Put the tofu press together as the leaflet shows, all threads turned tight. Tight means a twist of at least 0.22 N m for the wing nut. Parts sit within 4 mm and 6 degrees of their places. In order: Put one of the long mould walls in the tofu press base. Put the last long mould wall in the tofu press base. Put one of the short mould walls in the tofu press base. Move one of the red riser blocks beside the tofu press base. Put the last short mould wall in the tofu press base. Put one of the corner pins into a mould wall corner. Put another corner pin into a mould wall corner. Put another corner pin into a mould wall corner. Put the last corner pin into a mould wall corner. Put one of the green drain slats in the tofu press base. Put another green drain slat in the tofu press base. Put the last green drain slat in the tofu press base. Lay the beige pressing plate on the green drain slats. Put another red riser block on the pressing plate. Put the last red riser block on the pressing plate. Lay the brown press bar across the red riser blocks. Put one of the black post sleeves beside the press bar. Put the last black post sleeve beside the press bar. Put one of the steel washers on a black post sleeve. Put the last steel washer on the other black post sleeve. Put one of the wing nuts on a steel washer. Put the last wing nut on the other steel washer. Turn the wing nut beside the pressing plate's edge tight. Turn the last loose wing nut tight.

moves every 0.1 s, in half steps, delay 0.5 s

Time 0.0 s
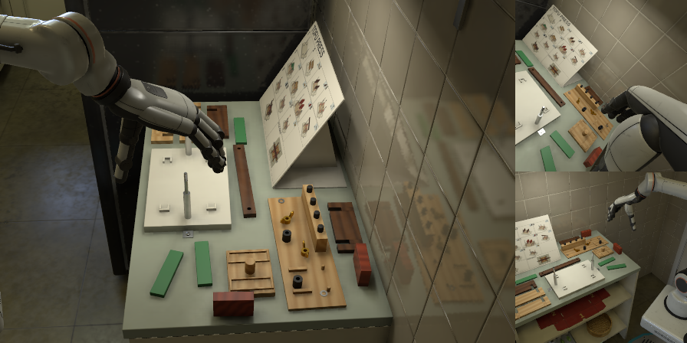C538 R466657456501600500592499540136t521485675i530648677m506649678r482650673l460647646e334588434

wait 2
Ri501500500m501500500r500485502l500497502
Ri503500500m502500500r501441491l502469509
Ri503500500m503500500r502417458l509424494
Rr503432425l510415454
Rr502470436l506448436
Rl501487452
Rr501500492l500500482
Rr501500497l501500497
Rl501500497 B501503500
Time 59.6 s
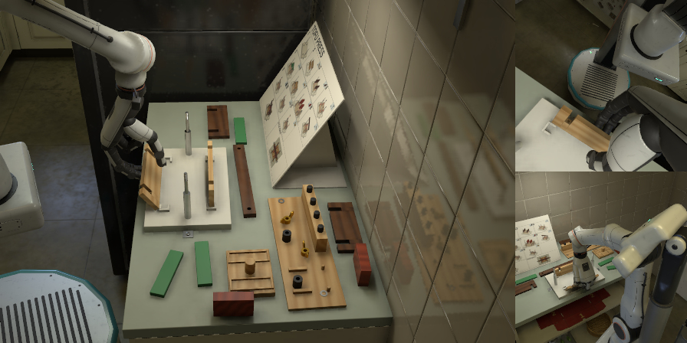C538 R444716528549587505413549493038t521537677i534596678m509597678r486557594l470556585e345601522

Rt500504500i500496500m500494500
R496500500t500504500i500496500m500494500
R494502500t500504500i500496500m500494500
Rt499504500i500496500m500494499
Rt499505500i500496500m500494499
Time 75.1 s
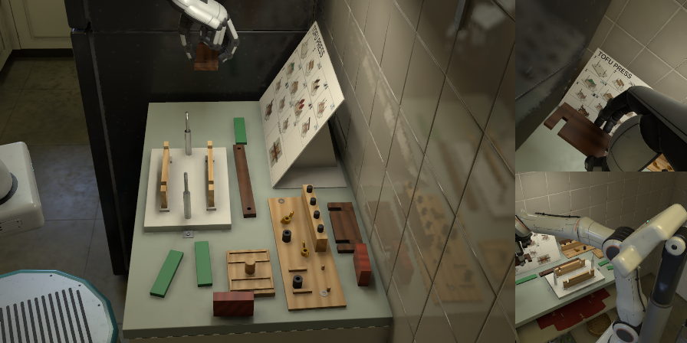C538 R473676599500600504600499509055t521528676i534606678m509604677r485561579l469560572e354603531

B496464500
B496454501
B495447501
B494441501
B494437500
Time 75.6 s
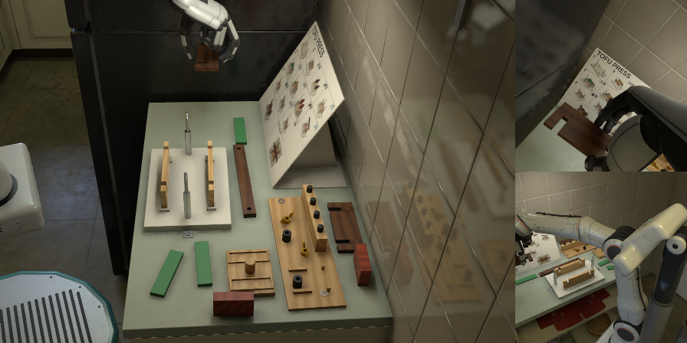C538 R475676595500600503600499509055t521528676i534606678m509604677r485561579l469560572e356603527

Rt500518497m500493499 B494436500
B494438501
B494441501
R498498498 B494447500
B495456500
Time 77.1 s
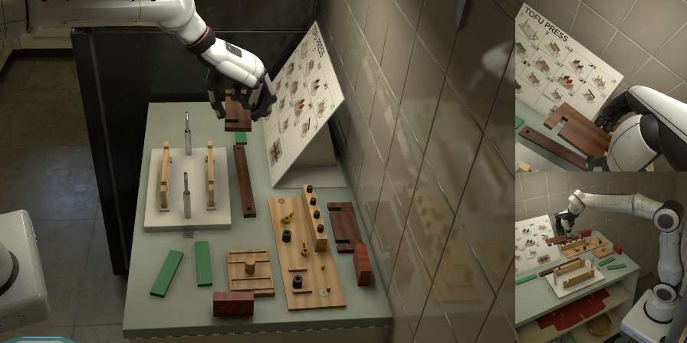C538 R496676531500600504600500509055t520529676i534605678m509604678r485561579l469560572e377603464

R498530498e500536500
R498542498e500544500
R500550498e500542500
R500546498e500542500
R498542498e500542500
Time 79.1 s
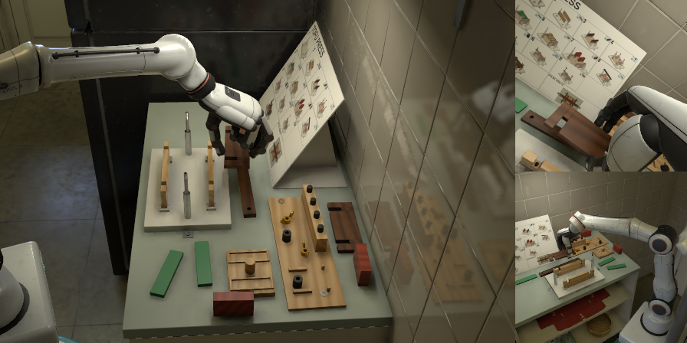C538 R496703532500600504600499509055t520529676i534605678m509604678r485561579l469560572e377630464

R480500492502468500500t503518497
R480500490502466500500
R480500490502464500500
R480500490502464500500
R478500490500464500500
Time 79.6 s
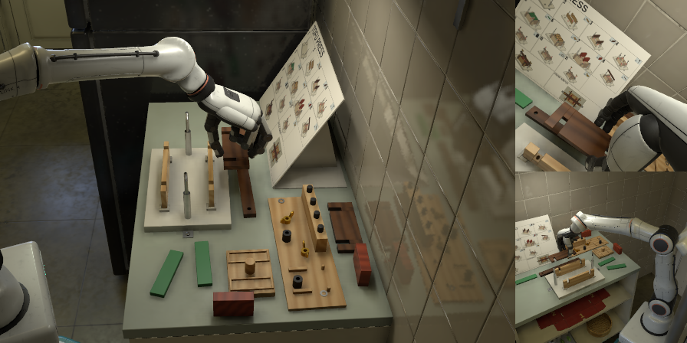C538 R494703531500600503598500518055t520529676i534605678m509604678r485561579l469560572e376630463

R480498490500464500500
R480500490502464502500
R480500492502466502500
R478500492502464502500
R478500490502464502500
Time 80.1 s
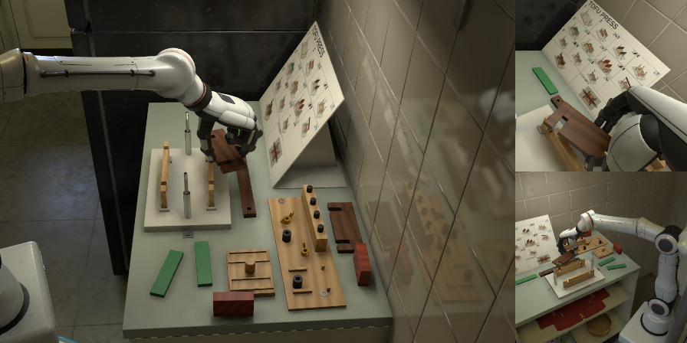C538 R489703529499600503587499550055t521528676i534605678m509604678r485561579l469560572e372629459

R480500490500464500500
R480500490500464500500
R480500492502464502500
R480500492502464502500
R480500492500466502500
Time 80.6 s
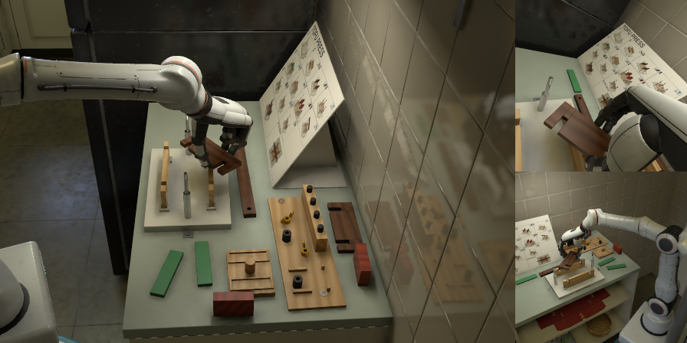C538 R484704527498600503565499576055t521528676i534605678m509604678r485561579l469560572e371629458

R480500490500464502500
R480500490500464502500
R480500490500464502500
R478500490498464502500
R480500490498466502500
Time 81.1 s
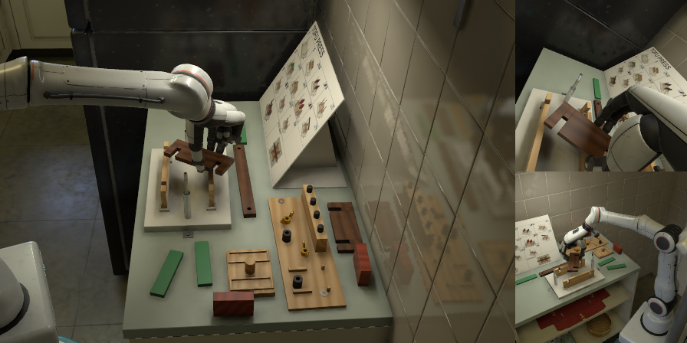C538 R478704525499600503535498594055t521528676i534605678m509604678r485561579l469560572e374629458

R482502492500470502500
R486512494500478504500
R492516496498486504500
R496512496
hold
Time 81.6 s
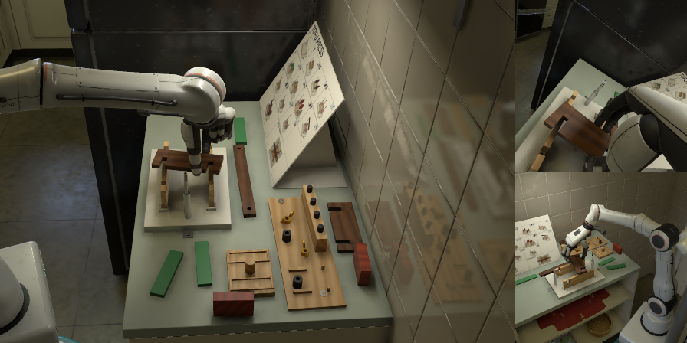C538 R473704522499600501502499600055t521528676i534605678m509604678r485561579l469560572e379630459

hold
hold
R500504498500498498500
R502512496
R502514496500498498500
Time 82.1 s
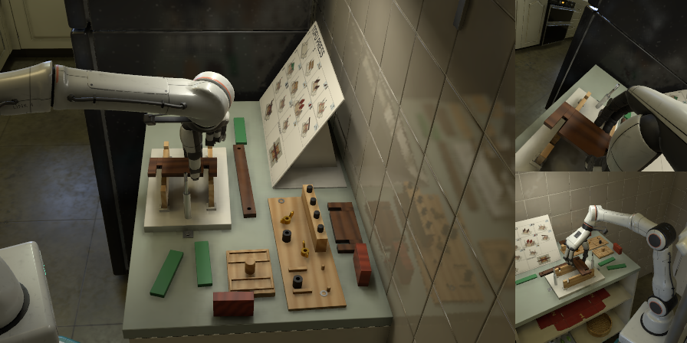C538 R471707521497600501487499599055t521528676i534605678m509604678r485561579l469560572e383631460

R502510496
R500504498
R498500498
hold
hold
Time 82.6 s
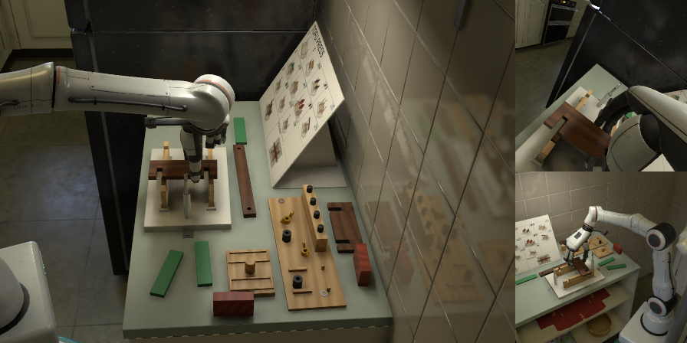C538 R471709521498600500486499599055t521528676i534605678m509604678r485561579l469560572e384631460

hold
hold
hold
R500500500
hold
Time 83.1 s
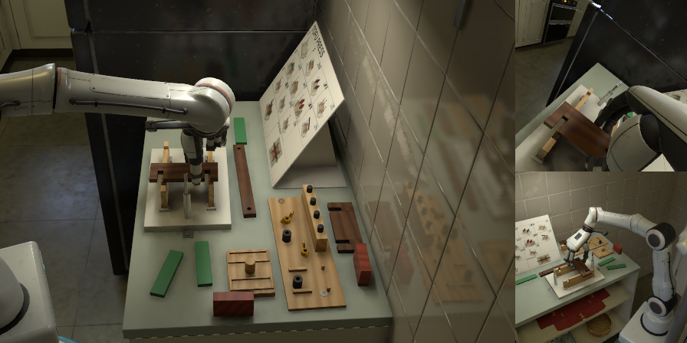C538 R471710521498600500485499599055t521528676i534605678m509604678r485561579l469560572e384631460

R498498500
hold
hold
Rt500509499i500495499m500496499
Rt499500500i500499500m500499500
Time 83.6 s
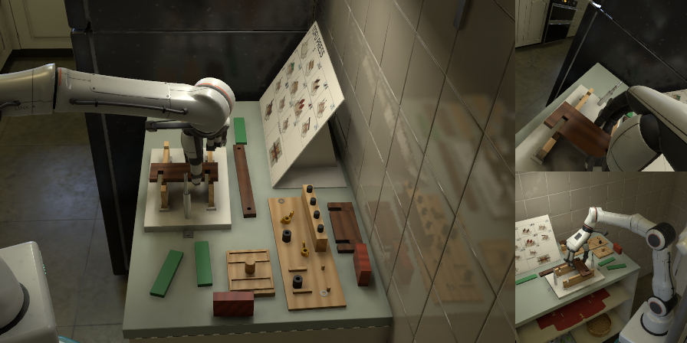C538 R472710521498600500485499599055t521528676i534605678m509604678r485561579l469560572e384631460

Rt500499500i500501500m500501500
Rt500499500i500502500m500502500
Rt500499500i500502500m500503500
Rt500498500i500503500m500503500
Rt500496500i500504500m500504500r500497504l501498504
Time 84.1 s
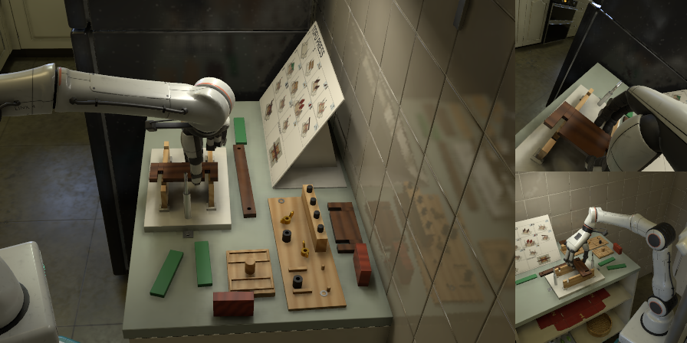C538 R471710521498600500485499599056t521528677i534606678m509604678r485561579l469560572e384631460

Ri500502500r500498504l500499505
Rr500497509l501496506
Rr500499506l501498507
R498498500496502498500t501498500i500501500m500502500l501500504
R496496502488506496500r500500503l500501504
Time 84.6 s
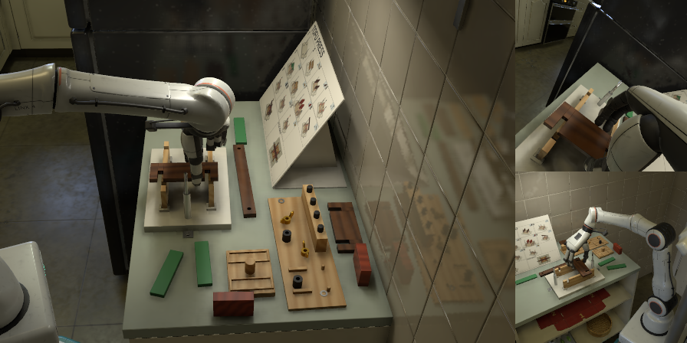C538 R471710521498600500485499599062t521525677i534609678m509608678r485561580l469560572e384631460

R496494504482510496500r500500503l500500502
R496494504480510496500i500501500r500500503l501498503
R496498506478506496500r500500503l501499501
R496500508470502496500r500499502l501499501
R498502510464500498500t500501500i500499500m500499500
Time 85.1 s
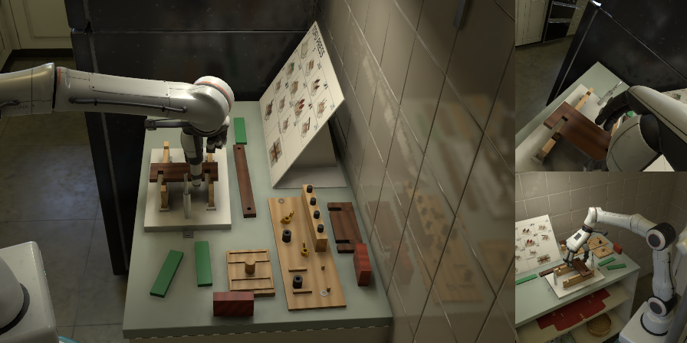C538 R471710521499600498487502599068t521521677i534611678m509611678r486558589l469557581e384631460

R498504512464500498500
R498508508470500498500
R498508500480500498500
R500506492492500498500
R500504488
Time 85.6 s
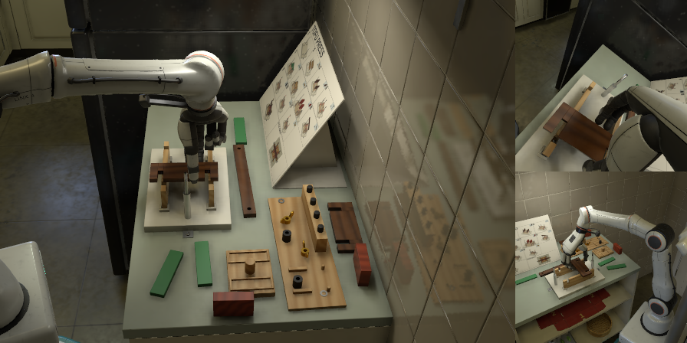C538 R471710522502597475493526596070t521521677i534612678m509612678r486557593l470555584e382631463

R500500484
R498498484500500500500
R498492490t500501500
R500484496t500508499i499496499m500496499r500500499l500501499
R500478498t501516498i499492499m499493498r500500496l501501496
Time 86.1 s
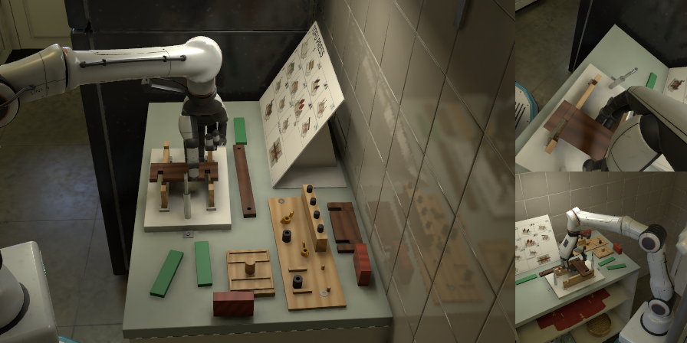C538 R471712521503590456494544590068t522521677i534611678m509611678r486557594l470555585e387633468

R498478498t501525496i499487499m499488498r500500496
R498478496t501521496i499488499m500489498r500500496l501501496
R500480494t501518496i499488498m500488498r500500496l501501496
R500482492t500506499i500493499m500492499r500501496
R500482488t498482505i501505502m500505503r500500503l500500504
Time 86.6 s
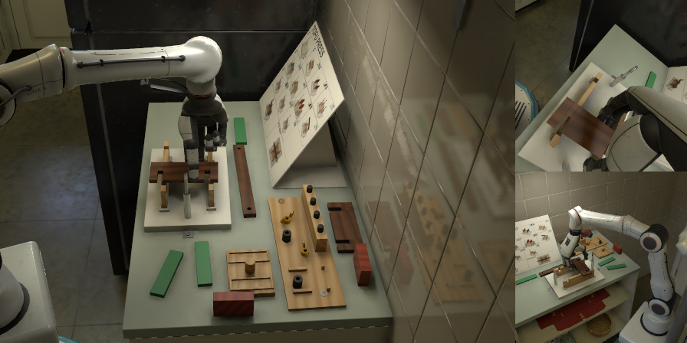C538 R471710519504590456494544590061t522526676i533609677m509609677r486557593l469556584e386632467

R500484486502500500500t498482505i501506502m500505503r500500507l500499507
R500488486506500500500
R498494490508500500500t500500501m500501500l500499502
R498498494508500500500t501507499i500498500m500498500r500500499l500500499
R500500496506500502500t501515497i500494499m500495498r500500496l500500496
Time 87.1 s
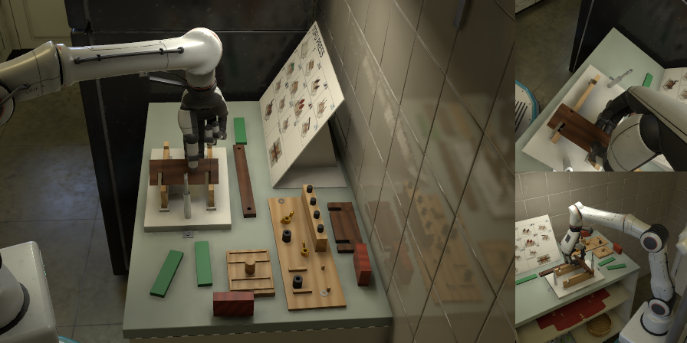C538 R471705518504590456494544590019t523552672i532592676m509593675r486557586l470557578e385632467

R500500498504502506500t502523494i499489498m500490497r500500496l501501496
R500500500502502508500t502526492i499487497m500487496r500500496l501501496
R502498502500504508500t502519493i499489497m500490497r500500496l501501497
R502498502498504508500t501512496i499491498m500492498r500501496l501501497
R500498500498504508500i499490497r500501496l500501497
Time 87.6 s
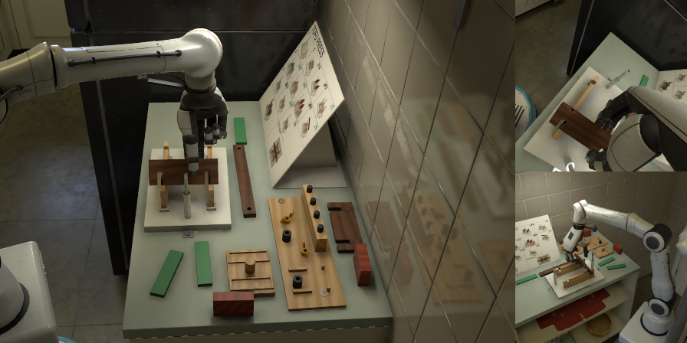C538 R471703516503592461494539592036t522540676i533598678m509598677r486557592l469556584e384631465

R500498500500502508500t501512496m499492498r500501496l500501497
R500498500500502508500t501515495i499489498m499491498r500501496l500501497
R502500500500504508500l500501497
R502498500500504506500t501516494i499489497m500491497r499501498l500501497
R500498500500502506500t501518493i499488496m500490496r499502498
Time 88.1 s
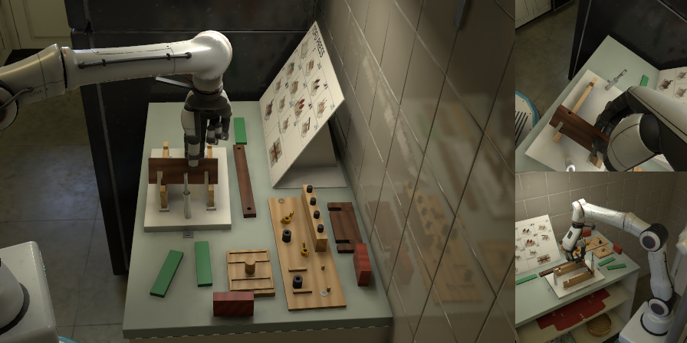C538 R471703517496592462494538592007t523559671i533588676m509587675r486558586l470557578e388633466

hold
hold
hold
hold
R498486498
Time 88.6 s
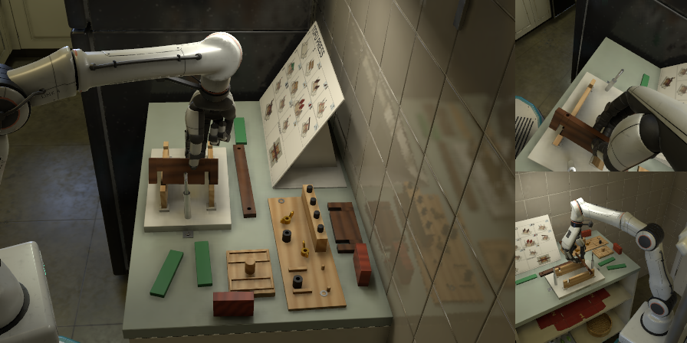C538 R472703517488592462493537592006t523559673i533586677m509586676r486559580l469559573e393635468

R500470496502502502500
R506458492508502506500t502519492i498487496m499489496r500501499
R512458488514502512500
R518472482520502518500
R522486480524502524500
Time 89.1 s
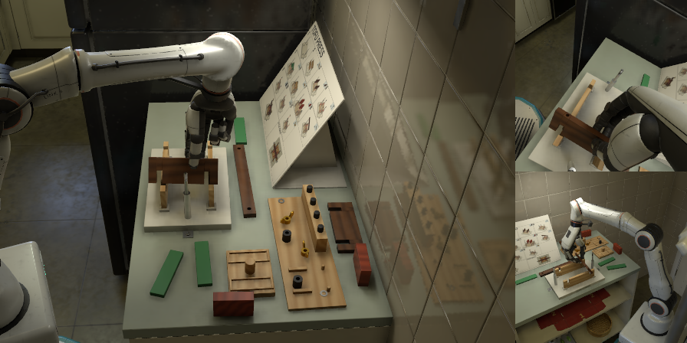C538 R472703517488592462493538592006t523559673i534586677m509586676r486560580l469559572e393635468

R524492478526504526500
R524494478526504524500
R522496478524504524500
R520502480522504522500
R512518488514502516500
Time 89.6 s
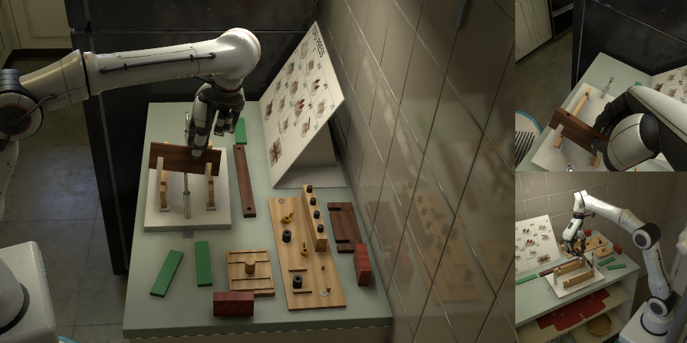C538 R475694515475594476491523597006t523558673i533586677m508585676r486561579l469559572e401638466

R504530494506500508500
R500522498
hold
R496498498500502500500
hold
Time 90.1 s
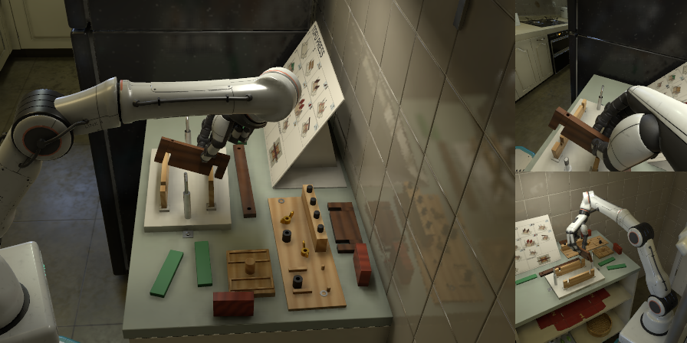C538 R480694511458590495492501600006t523558673i533586677m508585676r486561579l469559572e412644463

R498498500
hold
hold
R496502494514500494500
R494508492526502488500
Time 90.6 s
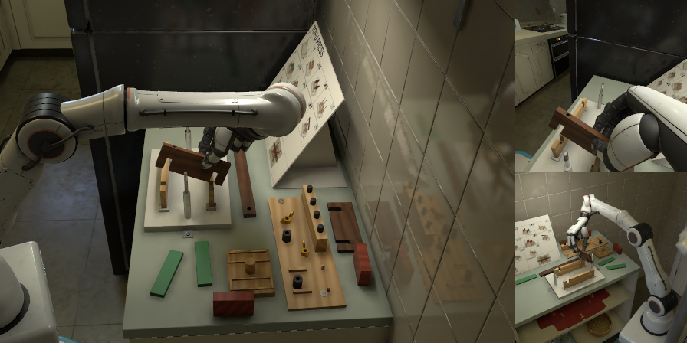C538 R480698511455589497492500600006t523558673i533586677m508585676r486561579l469559572e414645463

R496508492520502490500
R498506498
R496506500
R494502498
R492498498
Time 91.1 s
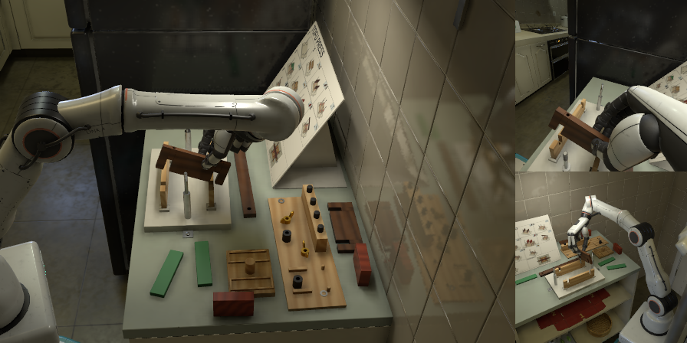C538 R480698511458591503492493599006t523558673i533586677m508585676r486561579l469559572e413645462

R492498498
R492502498500500498500
R494504498500500496500
R492502500502500490500
R488502498502500484500
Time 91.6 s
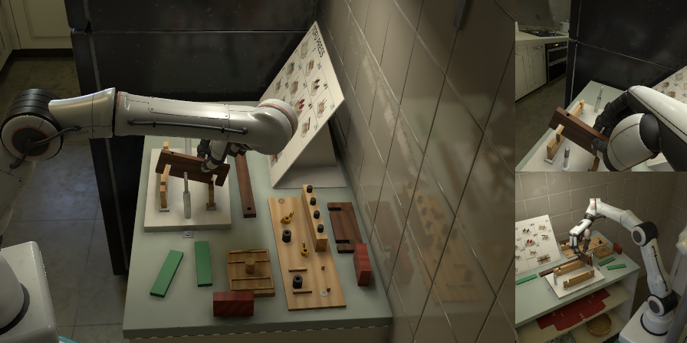C538 R479700511461592508492488599006t523558673i533586677m508585676r486561579l469559572e409642460

R486502498502500482500
R488502498500500482500
hold
R496498500500500496500
hold
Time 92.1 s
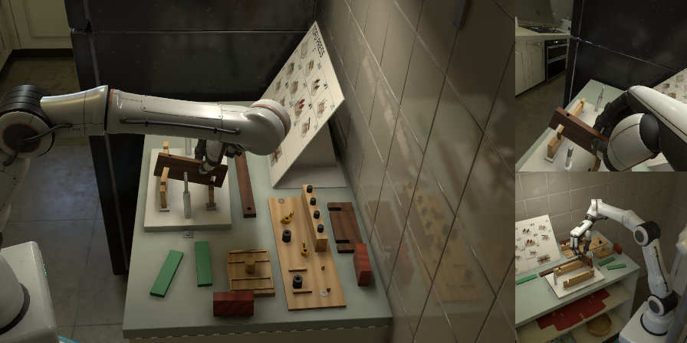C538 R478701511466593509492487599006t523558673i533586677m508585676r486561579l469559572e406640459

hold
R494500498502500498500
R490504496504502498500
R492504496502502498500
R496502498500500498500
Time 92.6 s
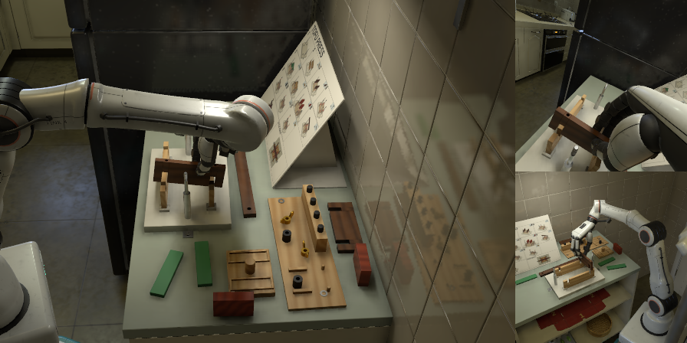C538 R476702511475596509490488599006t523558673i533586677m508585676r486561579l469559572e398636459

R498504498500500498500
R498504498
R496502498
R496502498
R494502498
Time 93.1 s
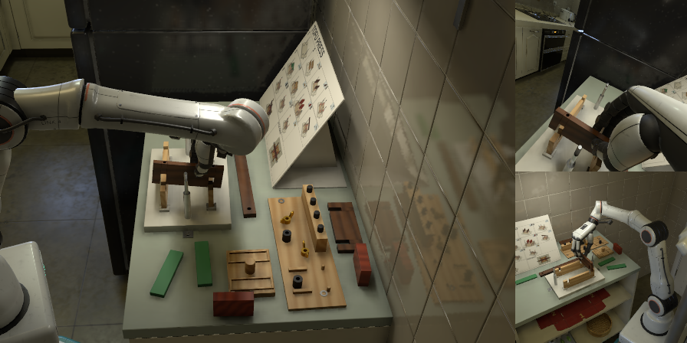C538 R475703510477597511491487599006t523558673i533586677m508585676r486561579l469559572e396635458

R494500498500500498500
R494500500500500496500
R496500500500500494500
hold
hold
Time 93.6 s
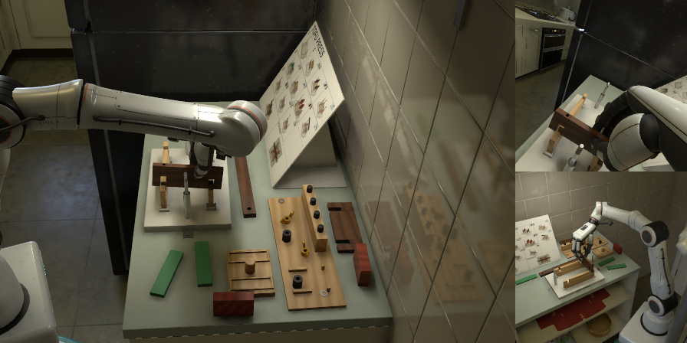C538 R475704510478597511491487599006t523558673i533586677m508585676r486561579l469559572e396635458

R496500502494498496500
R492502506486498492500
R490500508482498488500
R492502508480498488500
R494508510474500492500
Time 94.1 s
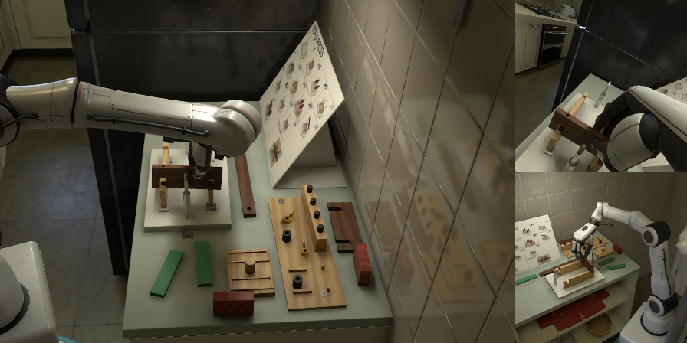C538 R475705510481598511490487599006t523558673i533586677m508585676r486561579l469559572e393634458

R496514512470500496500
R498514508480500498500
R500510502
R498504498500500500500
R498502498
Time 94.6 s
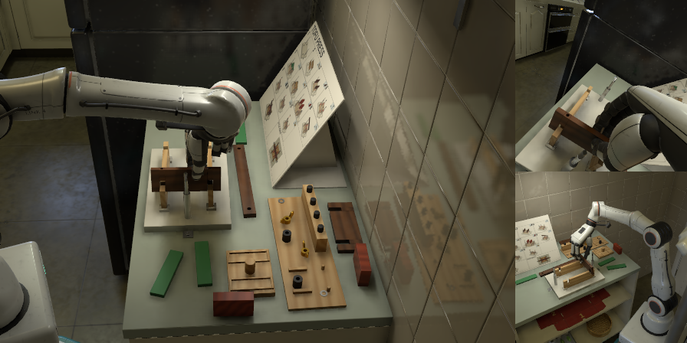C538 R474706511489599496489503599006t523558673i533586677m508585676r486561579l469559572e389633459

R498502502
R498502504
R498502504502500500500
R498500502506500500500
R498502496516500500500
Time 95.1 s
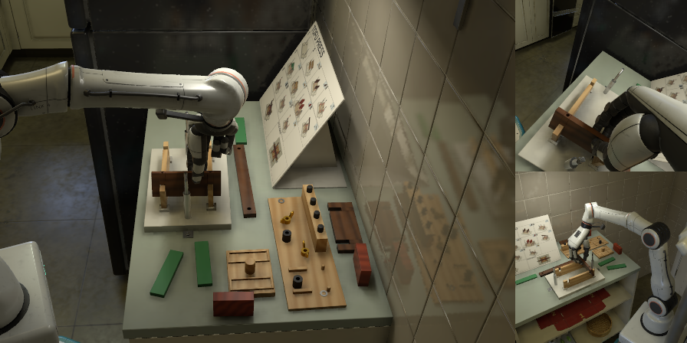C538 R474709512490598484489515598006t523558673i533586677m508585676r486561579l469559572e390633462

R498504490524500502500
R498506486528500502500
R500506486528500502500
hold
R498500496506500500500
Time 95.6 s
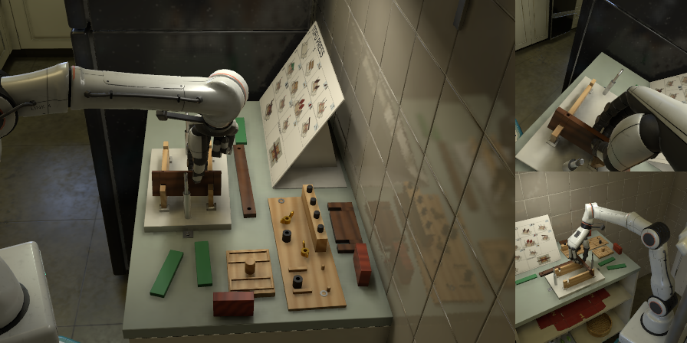C538 R474710513490599487489512599006t523558673i533586677m508585676r486561579l469559572e390633462

hold
hold
R498502496506500500500
R498506494512500500500
R500514494
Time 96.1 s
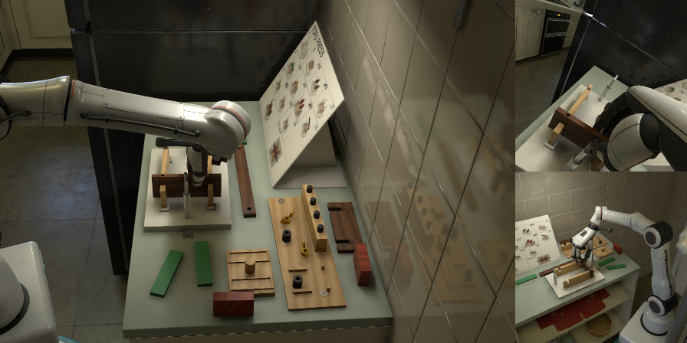C538 R474711512488599506488492599006t523558673i533586677m508585676r486561579l469559572e390633458

R500516498
R498516500
R498512500t502521492i497487495m500490496
R498510498
R498506498
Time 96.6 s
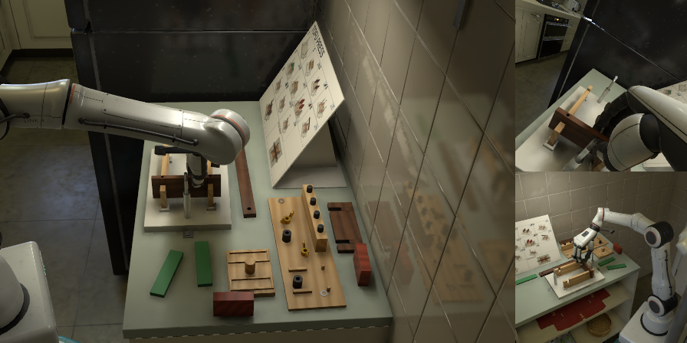C538 R474712511489599512488487598006t523558673i533586677m508585676r486561579l469559572e389633458

hold
hold
R498500500t502515494i499490497m500492497
Rt500505498i500497499m500497499
Rt500499500i500501500m500501500
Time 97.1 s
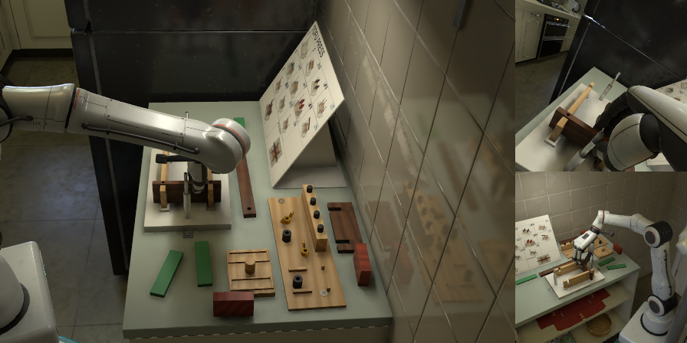C538 R474717511488599512488487598006t523558673i532586677m509585676r486561579l469559572e391633458

Rt500499500i500501500m500501500
Rt500498500i500502500m500502500
Rt500498500i500502500m500502500
Rt500492501i500505500m500505500r500499502l500499502
Rt499489502r500496504
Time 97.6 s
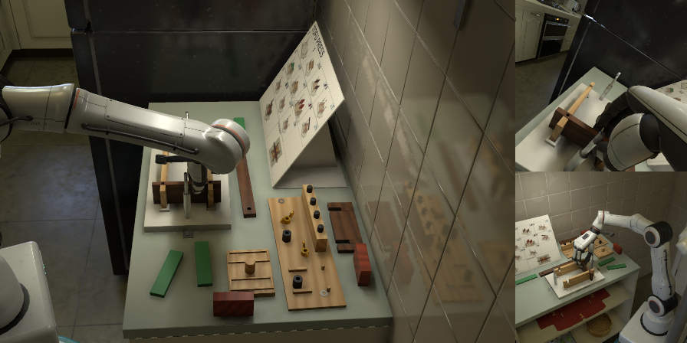C538 R474717511489599512488487598007t523558673i533587678m509586677r486561579l469559572e391633458

Rt499489502i501502500r500498508l501497507
Rt499492502m500501501r500499506l501498504
Rr500499504l501498507
Rr500500503l501499506
Rt500499500r500500503
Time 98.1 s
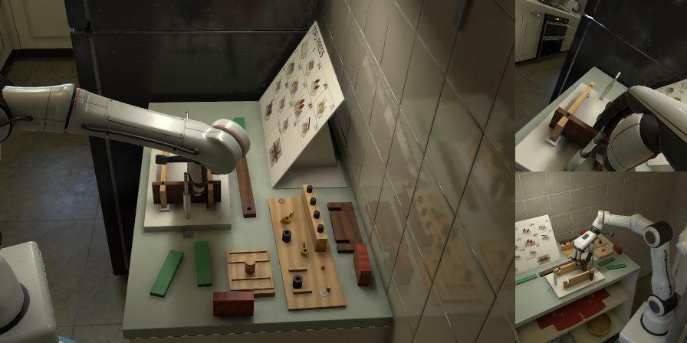C538 R474717511489599512488487598018t523551674i533592678m509591677r486560581l469559573e391633458

Rr500500503
Rr500500503l500500501
R498496498r500500503l500500501
R498480498
R500462498
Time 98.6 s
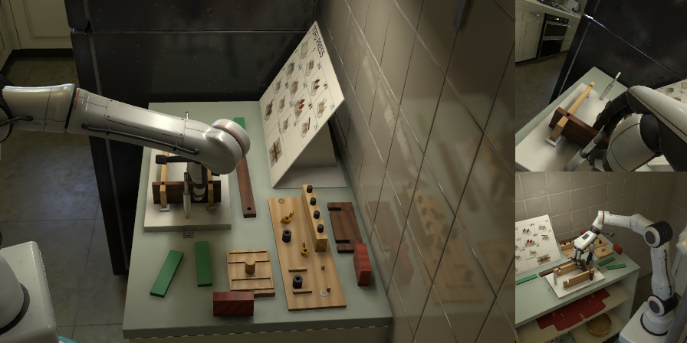C538 R474717511489599512488487598030t522541677i534593678m509593678r486557589l470555583e391633458

R500440500
R498426500
R498420498
R498426498
R498440500
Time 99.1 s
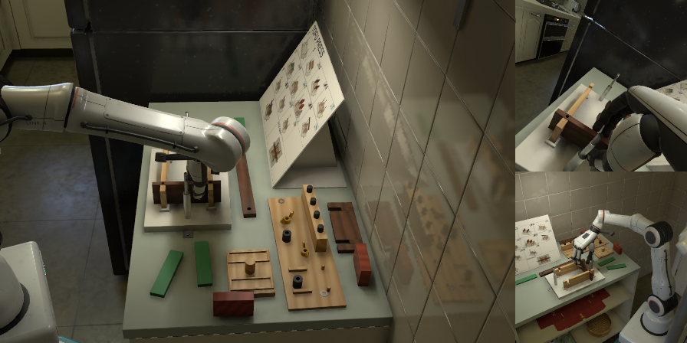C538 R474714511489599512488487598030t522541676i534593678m509593678r486557593l469555585e390633458

R498458500
R500480500
R500494498
hold
hold
